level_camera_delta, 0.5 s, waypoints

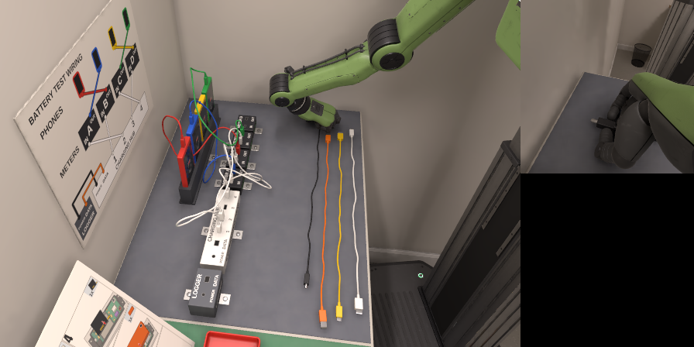R 182 828 987, 10 91 41, 97 0 -24, 7, tips 18 31 106, 18 63 108, 7 44 75, -10 40 66. Base. Camera 824, 0 73 69, 100 0 0

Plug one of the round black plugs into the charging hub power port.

R500501500500500500493t500504500i501491501m500500500r500500500 B500500500
